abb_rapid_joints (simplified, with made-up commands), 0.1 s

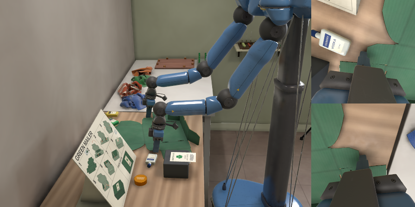R joints 1 29 55 -1 -75 -8, 634 -231 15, 15 -2 -99, 12 -99 4, 0. L joints -6 23 64 -4 -79 8, 603 174 15, 15 5 -99, 3 -100 -4, 0. Torso joints 740. Base. Camera 618 1571 871, -2 -92 -39, -100 4 -4
T_ROB_R: MoveAbsJ [1.2,29.0,55.0,-1.0,-75.2,-8.3], v10, fine, tool0;
T_ROB_R: g_MoveTo 0.0;
T_ROB_L: MoveAbsJ [-6.0,23.2,64.5,-3.5,-79.4,7.8], v10, fine, tool0;
T_ROB_L: g_MoveTo 0.0;
Set_torso [740.1];
Set_base [0.0,0.0,0.0];

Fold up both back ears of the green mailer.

T_ROB_R: MoveAbsJ [2.9,26.2,59.1,4.7,-73.2,-9.6], v300, fine, tool0;
T_ROB_L: MoveAbsJ [-4.5,20.1,68.9,1.0,-76.4,7.2], v200, fine, tool0;
Set_base [-0.1,-0.1,0.0];
